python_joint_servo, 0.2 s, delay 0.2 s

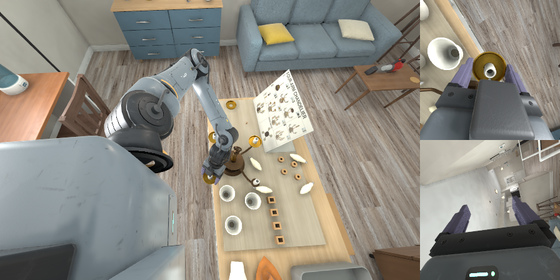R joints -20 139 -18 126 57 -50 26, 579 -395 1482, 98 -5 18, 18 24 -95, 94. L joints 43 68 -95 121 -51 -19 -1, 182 252 920, -21 -25 -94, -75 66 -1, 73. Torso joints 611. Base. Head 85 63. Camera 165 62 1724, 4 44 -89, 100 -9 0
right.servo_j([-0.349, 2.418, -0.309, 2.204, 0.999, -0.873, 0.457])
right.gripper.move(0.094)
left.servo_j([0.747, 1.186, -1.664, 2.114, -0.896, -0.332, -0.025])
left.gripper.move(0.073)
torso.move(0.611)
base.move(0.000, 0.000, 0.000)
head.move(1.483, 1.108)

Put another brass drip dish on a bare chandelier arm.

left.servo_j([0.740, 1.178, -1.667, 2.099, -0.886, -0.331, -0.036])
left.gripper.move(0.094)
head.move(1.481, 1.108)
